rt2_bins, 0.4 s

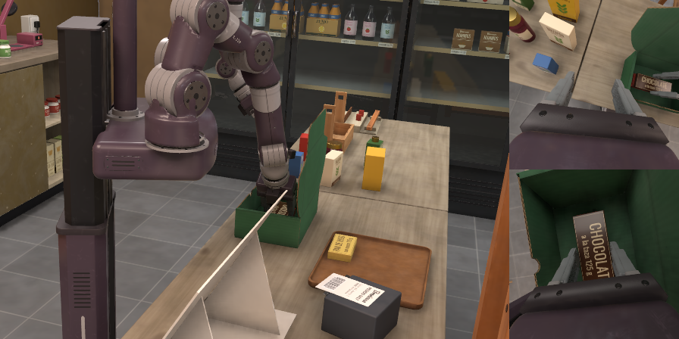R 334 107 864, 20 48 -86, 92 -38 0, 57. L 341 366 1017, 62 -17 -77, -26 -96 0, 70. Base. Camera 65 -1439 1510, 12 94 -32, 99 -11 6

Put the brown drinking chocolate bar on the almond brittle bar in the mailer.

0 128 128 127 129 128 128 54 128 128 128 128 128 128 65 128 128 128
